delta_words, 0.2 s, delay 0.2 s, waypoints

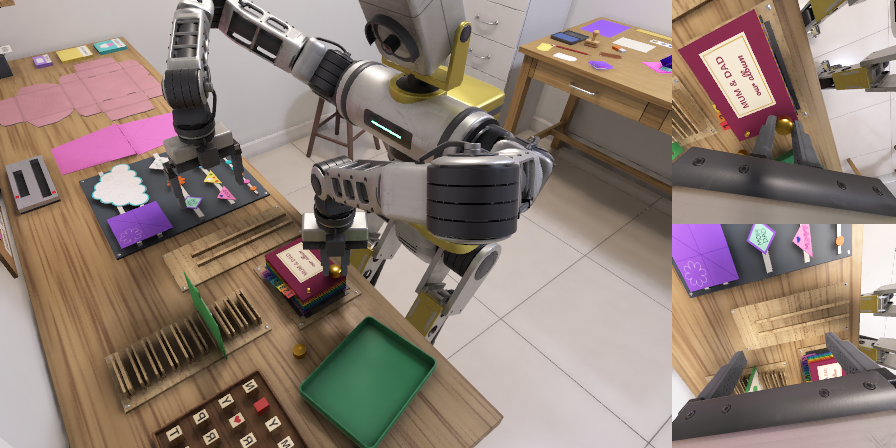R -245 538 680, 1 100 0, 81 0 59, 110. L -4 626 554, 0 100 0, 100 0 2, 23. Base. Camera 697, 0 68 73, 100 0 0

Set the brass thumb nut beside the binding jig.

R left 1 L up 20 near 5 cw 9 close 6 B500500500
